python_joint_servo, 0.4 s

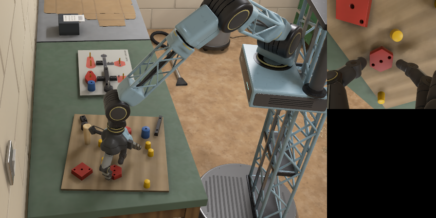R joints -52 56 -24 90 31 40 127, 654 434 905, 1 1 -100, -40 -91 -1, 63, tips 0 -44 176, 30 122 160, 0 42 178, -30 125 157. Torso joints 620. Base. Camera 540 1535 2031, -3 -79 -61, -100 -3 9
arm.servo_j([-0.909, 0.972, -0.413, 1.579, 0.543, 0.699, 2.224])
arm.gripper.move(0.063)
arm.move_thumb(0.000, -0.044, 0.176)
arm.move_index(0.030, 0.122, 0.160)
arm.move_middle(0.000, 0.042, 0.178)
arm.move_ring(-0.030, 0.125, 0.157)
torso.move(0.620)
base.move(0.000, 0.000, 0.000)

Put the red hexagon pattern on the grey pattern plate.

arm.servo_j([-0.904, 0.988, -0.405, 1.575, 0.549, 0.685, 2.220])
arm.gripper.move(0.056)
arm.move_thumb(0.000, -0.041, 0.175)
arm.move_index(0.030, 0.124, 0.158)
arm.move_middle(0.000, 0.038, 0.178)
arm.move_ring(-0.030, 0.123, 0.158)
